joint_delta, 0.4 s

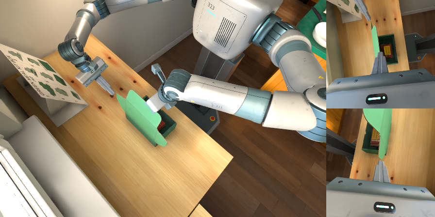R joints 65 43 -62 91 100 -92 -43, 591 -198 186, -22 43 -88, 97 2 -23, 0. L joints 114 29 -114 111 112 -53 -20, 550 29 297, 0 -35 -94, -100 3 -1, 0. Torso joints 774. Base. Camera 832 271 983, -39 -26 -88, -68 73 9

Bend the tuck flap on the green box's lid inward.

R500501500503500500501501 L473494458544430556553500 B500500500
